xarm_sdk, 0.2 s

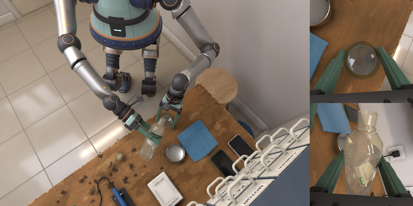R 617 252 107, 43 84 -32, 57 2 82, 62. L 520 279 18, 47 -15 -87, -30 -96 0, 66. Camera 790 259 864, -39 -4 -92, -14 99 1
right.set_servo_cartesian([616.8, 252.3, 106.6, 111.5, -28.2, 142.3])
right.set_gripper_position(656)
left.set_servo_cartesian([520.3, 279.0, 18.1, 179.8, -29.3, -17.2])
left.set_gripper_position(706)

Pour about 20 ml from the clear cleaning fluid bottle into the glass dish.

right.set_servo_cartesian([619.7, 251.3, 110.0, 111.9, -31.2, 141.6])
right.set_gripper_position(531)
left.set_servo_cartesian([520.5, 278.9, 16.8, 179.8, -29.2, -17.1])
left.set_gripper_position(850)
